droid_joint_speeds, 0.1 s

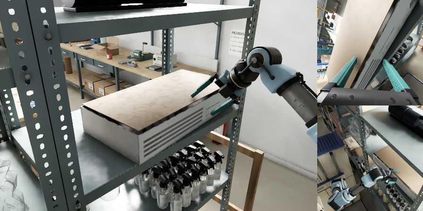R joints 105 51 118 74 136 -79 56, 565 -503 88, 69 5 -72, -64 -41 -65, 80. Torso joints 719. Camera 116 139 431, 66 -63 -42, -69 -72 0

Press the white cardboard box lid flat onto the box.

[0.01, 0.01, 0.00, 0.04, -0.01, 0.02, 0.01, 0.00, 0.000]
